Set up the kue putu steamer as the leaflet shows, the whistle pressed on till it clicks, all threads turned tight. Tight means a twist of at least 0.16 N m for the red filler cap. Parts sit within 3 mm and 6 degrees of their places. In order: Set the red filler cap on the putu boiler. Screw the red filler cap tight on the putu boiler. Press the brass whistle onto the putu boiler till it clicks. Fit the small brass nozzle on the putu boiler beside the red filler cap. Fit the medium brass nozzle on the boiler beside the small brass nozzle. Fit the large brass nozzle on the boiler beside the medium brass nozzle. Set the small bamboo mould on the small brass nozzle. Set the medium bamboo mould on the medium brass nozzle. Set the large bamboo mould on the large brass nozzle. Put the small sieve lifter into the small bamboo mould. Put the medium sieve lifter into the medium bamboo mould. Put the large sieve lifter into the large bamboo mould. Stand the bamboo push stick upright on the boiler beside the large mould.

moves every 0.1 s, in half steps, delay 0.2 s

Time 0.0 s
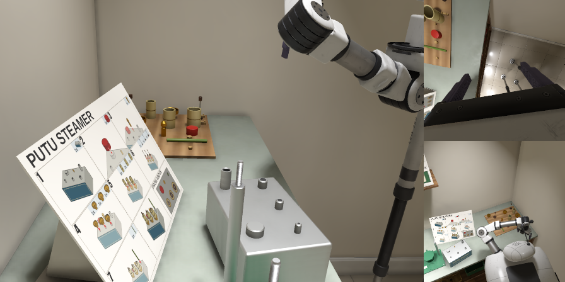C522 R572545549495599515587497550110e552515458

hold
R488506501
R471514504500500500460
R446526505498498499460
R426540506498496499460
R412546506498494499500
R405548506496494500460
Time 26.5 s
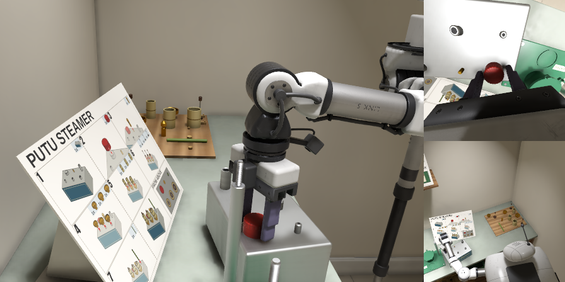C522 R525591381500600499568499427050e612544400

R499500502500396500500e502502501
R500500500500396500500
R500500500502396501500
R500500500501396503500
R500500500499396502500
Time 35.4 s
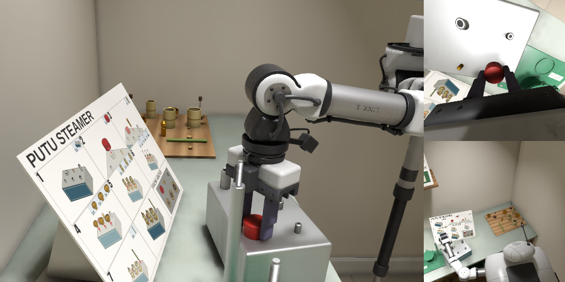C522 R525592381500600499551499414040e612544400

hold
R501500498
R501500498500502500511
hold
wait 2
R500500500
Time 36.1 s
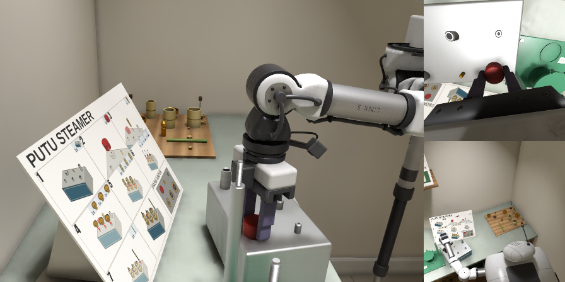C522 R525592381500600499542499409046e613544400

hold
R499496502
R500480500
R498462504500500500485
R493450523501498498500e487480504
R485446548e479482505
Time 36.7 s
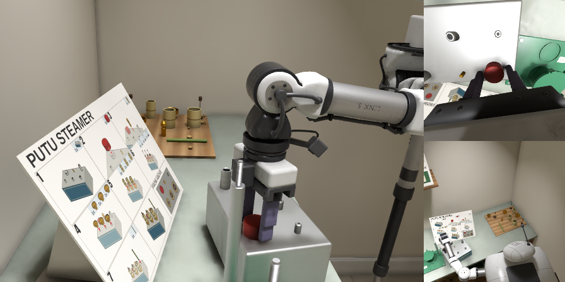C522 R525589381500600499542499409050e612542400

R476458575503492495500e474462512
R472474593504486491500e465454516
R470486601508480488500e457464519
R472492602510474485500e453464523
R472496602512470484500e447472525
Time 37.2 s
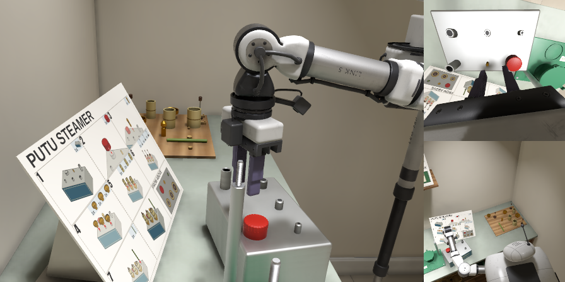C522 R519578398505600502549499413035e604533403

R471498604514468485500
R471502604514470485500
R472504602516470486500
R470504601516468486500
R469504603517468488500
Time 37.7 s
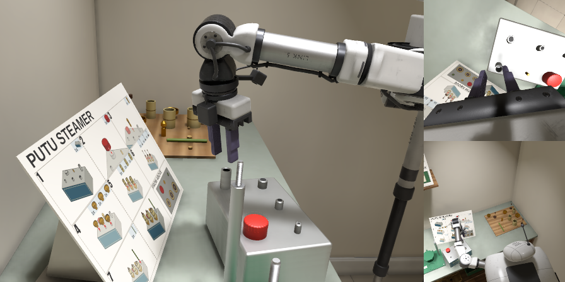C522 R511578426517597516571499430035e590531410

R469506603519470489500
R470506601519470489500
R467506602518470491500
R467508602520470492500e469516518
R467508602521468493500
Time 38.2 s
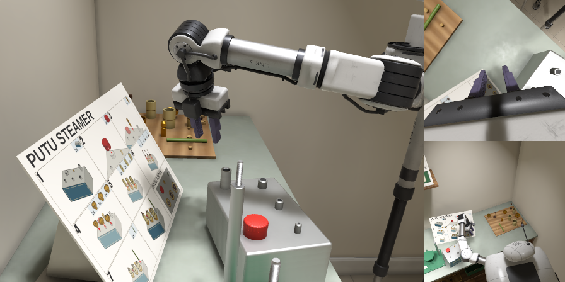C522 R503579454520591536588499453035e578536415

R465508601521468495500
R465510601521470495500e479540512
R465512601520470496500
R464512600521468499500
R462512599522468500500
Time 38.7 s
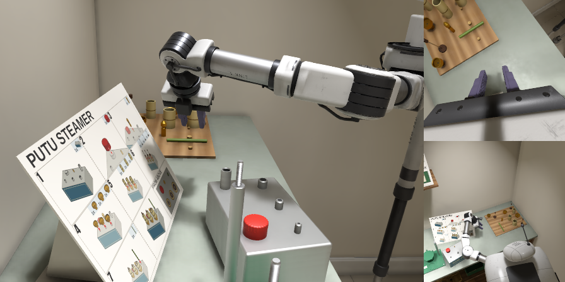C522 R493582482512581557598499481035e571543419

R463514598522470500500
R462516599521470502500
R461516597521468504500
R461516597520468505500
R461520597520470505500
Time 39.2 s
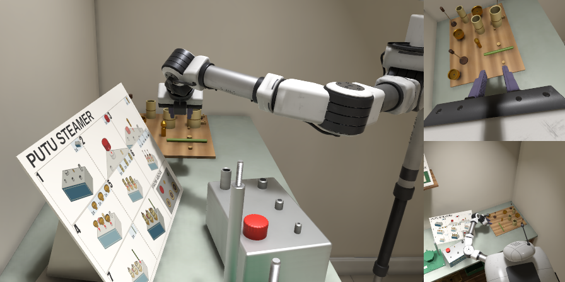C522 R483586510494569572600499509035e565551424

R461522597517474506500
R463526593513480506500
R465530583509486504500
R475530559504492504500
R485526535501496503500
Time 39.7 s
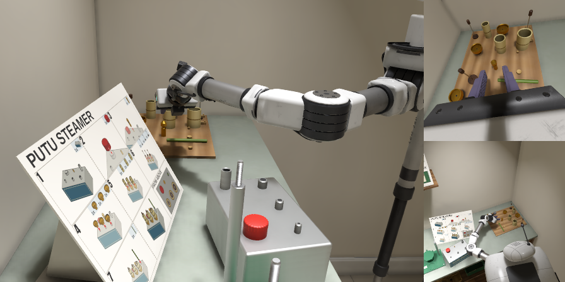C522 R473592536474557578595499532035e557556434

R492514516
hold
hold
hold
R496518507
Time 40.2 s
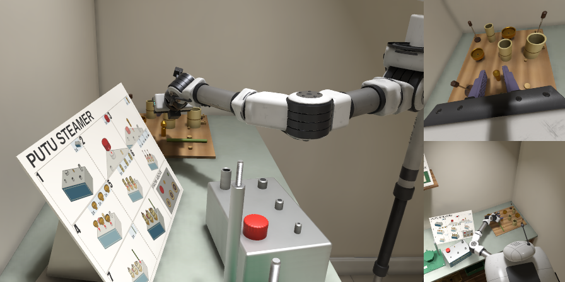C522 R470596543471556578594500535035e554558437

R494536517
R490546524
R489546521
R493538519
R496528512
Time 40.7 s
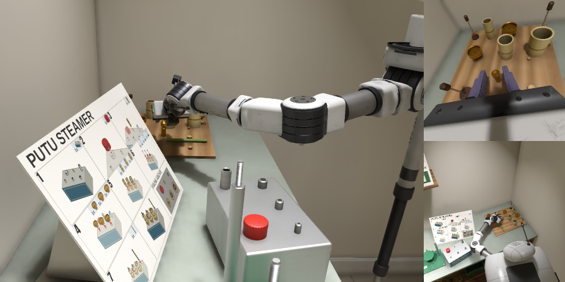C522 R468605547472556578594500534035e552563441

R499514506
R499504502
hold
R500500500502500501465
hold
hold
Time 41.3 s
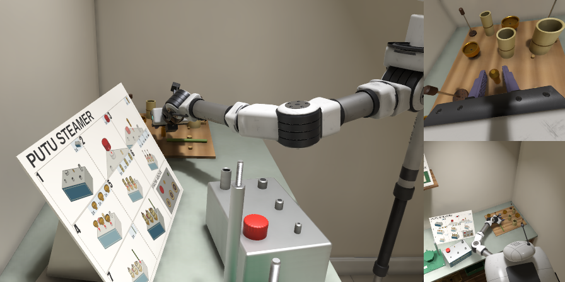C522 R468609549471556578594500534035e552565443

hold
hold
hold
hold
hold
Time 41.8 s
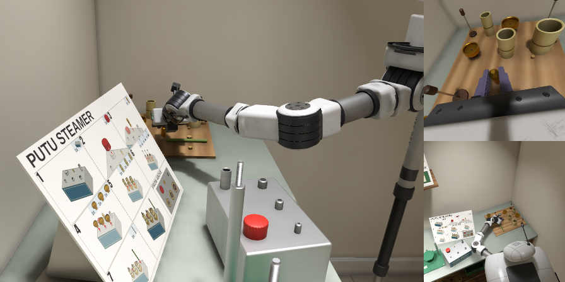C522 R468609549471555578594500534019e552566443

hold
Re504524502
Re506548505
Re510556507
Re510558512
R500498500e511556514
R501486498e507532508
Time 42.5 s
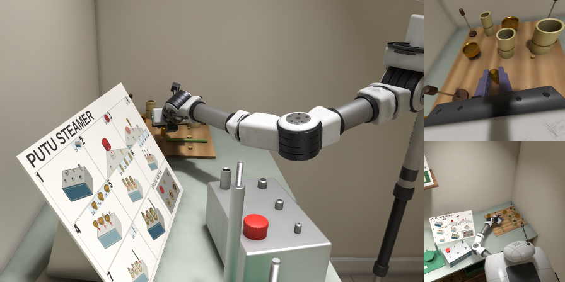C522 R468609549471555578594500534019e554577444

R504468493e503500495
R512458466e512486470
R525456436e528486449
R530456417e540490437
R534458410e545494437
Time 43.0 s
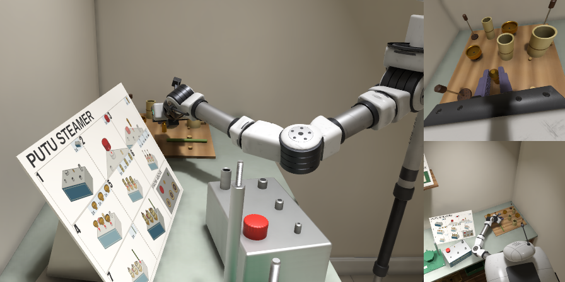C522 R470602544471555578594500535019e558579439

R533462407498496499500e552494436
R534464405498492499500e555492438
R532466404501486498500e562490437
R531470402501480498500e571492437
R531472402500474500500e577490440
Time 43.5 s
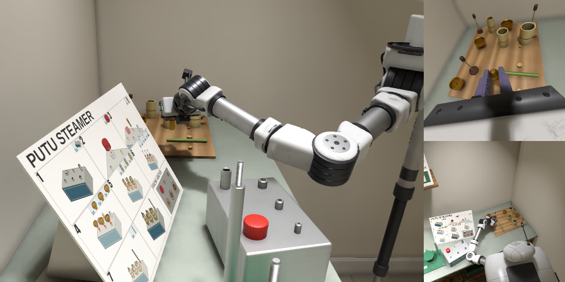C522 R478591519467555576592501540019e572577422

R531472402500472500500
R529474401500474500500
R530476399500474500500
R530476399501472498500
R532476400501472498500
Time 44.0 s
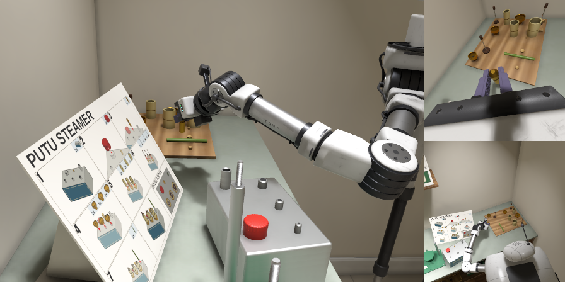C522 R487583492449555566579501561019e594574408

R530478399500472500500
R531478397500472500500
R531480397500472500500
R531482397498472499500
R533484398498474499500
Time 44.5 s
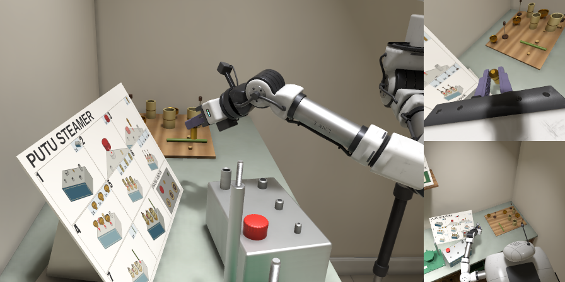C522 R495577464433555550560500580019e616571401

R532484395500474500500
R532486395500472500500
R532488395500472500500
R534492396500472500500
R535494394500472500500
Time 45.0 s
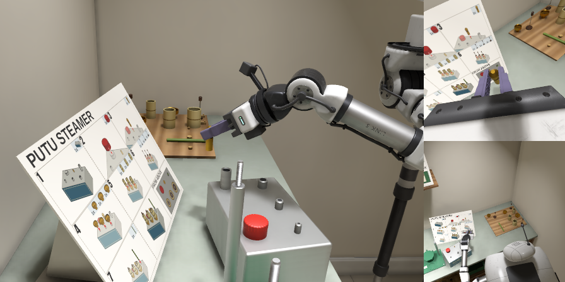C522 R504573435423555531538500593019e635569400

R533500398500478500500
R531506406500484500500
R524514429
R516516454500496500500e512524508
R507512477e499526506
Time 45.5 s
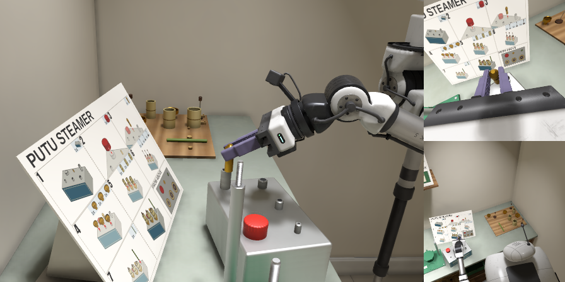C522 R513573408418555515518500598019e647571402

hold
R500502500
hold
hold
R504502487
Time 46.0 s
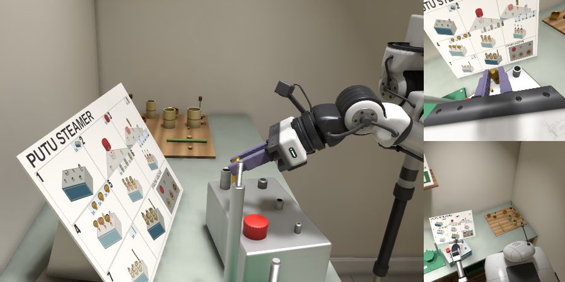C522 R515575404418555515517500598019e647575403

R508506470e500516504
R510512467498500499500e499524506
R507520477e496532509
R504524488e497532510
R502522496
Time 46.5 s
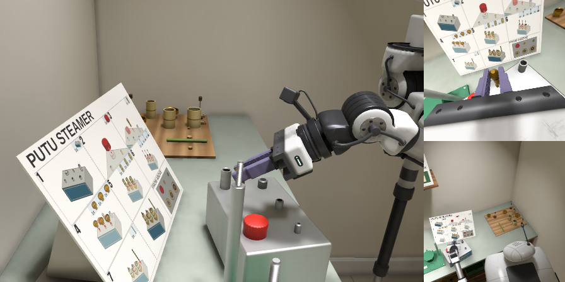C522 R517578398418555514518501598019e647580404

R501520498
R500520500
R500522500
R500522500e497526510
R500520500e495528511
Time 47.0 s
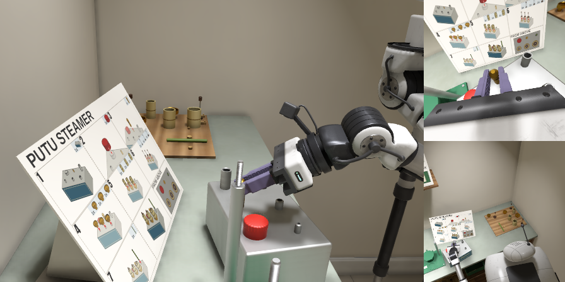C522 R517584398418555514518501598019e647584406

R500522500
R498524499
R498524499
R498514499
R498504499
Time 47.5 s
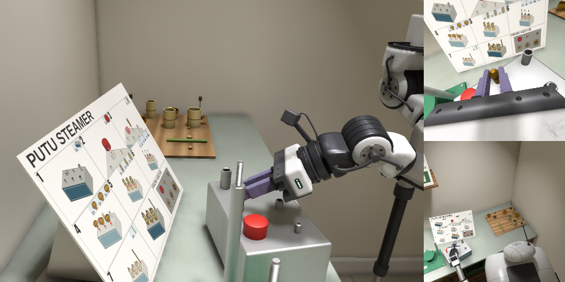C522 R517585398417554514518501598019e647588408

R498498499
R498492499
hold
hold
R500494500
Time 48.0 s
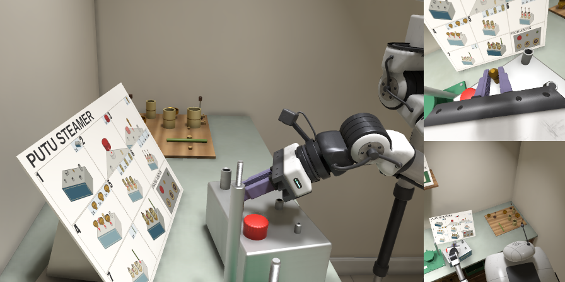C522 R517585398419556514518500598019e646587407

R500498500501500503511
hold
hold
hold
R500500500500500500500
hold
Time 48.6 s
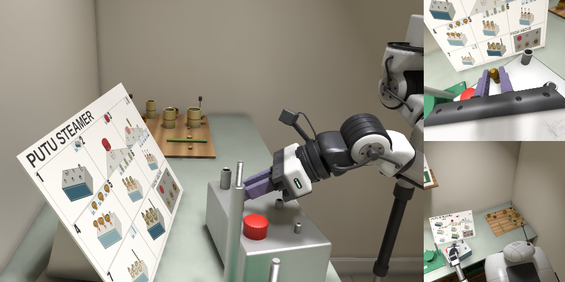C522 R517585398418555514518500598030e646587407

R503498499
R510482498e499506502
R520464501500500500529e496510504
R519454521e500500500
R510454543e501486494
R487468567e487482489
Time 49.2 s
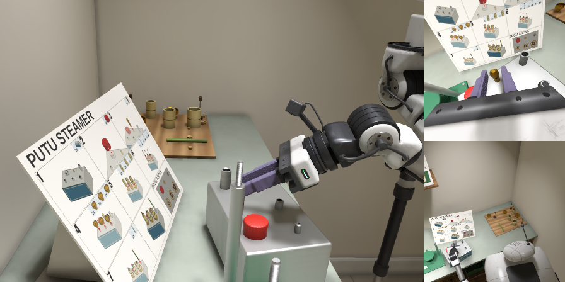C522 R520578400418555514517500598030e646588407

R466484586499500497500e470484488
R455498596
R450502596500500496500
R447506592500500496500
R447508590499500497500
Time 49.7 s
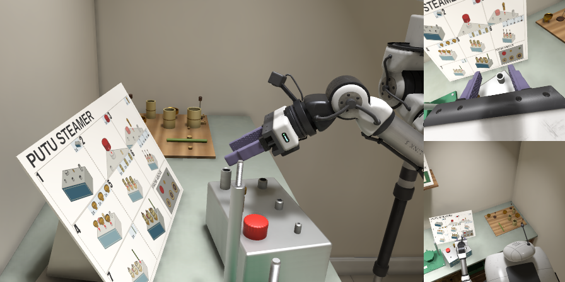C522 R511574422419557514517500599059e638583404

R447510590499500497500
R447512590500500496500
R445512589500498496500
R445514589
R443516588499500497500
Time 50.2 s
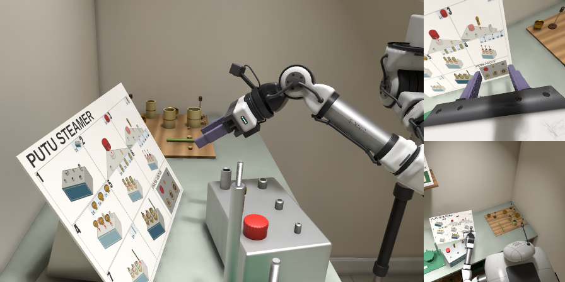C522 R496577446421561513516500599059e616579403

R444516586499500497500
R444516586499500497500
R444518586500498496500
R441518587
R440518584499500497500
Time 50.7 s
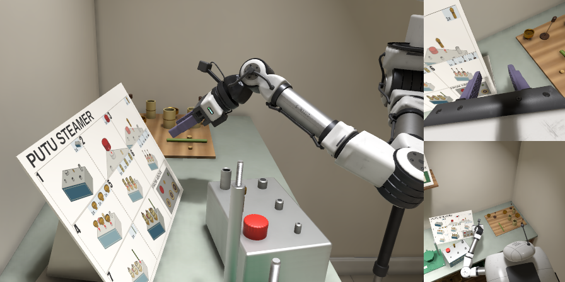C522 R481581470424563512516500599059e591576410

R441520582499500497500
R441522582499500497500
R440524584499500497500
R439526582500498496500
R438528579
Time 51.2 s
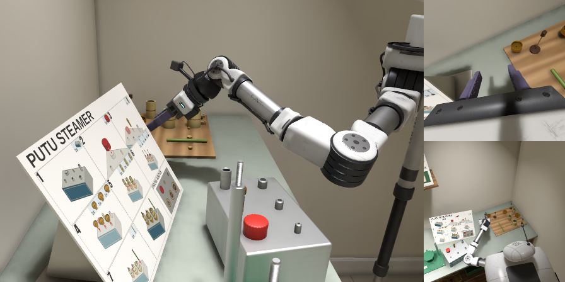C522 R464588493426566511515500599059e569574424

R438530579501500498500
R440534571
R443536561500500500500
R455534540
R472526520500500500500
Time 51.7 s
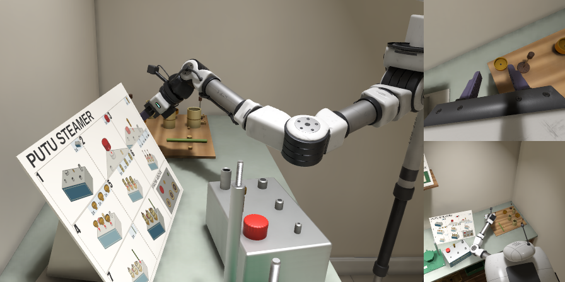C522 R448596513427568511515500599059e553573443

R487514504
hold
hold
hold
hold
R490518497
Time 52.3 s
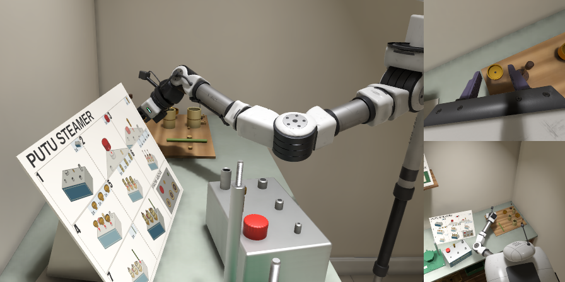C522 R444600515427568511515500599059e551574447

R483536498
R479548501
R479548503
R483538503
R488526501
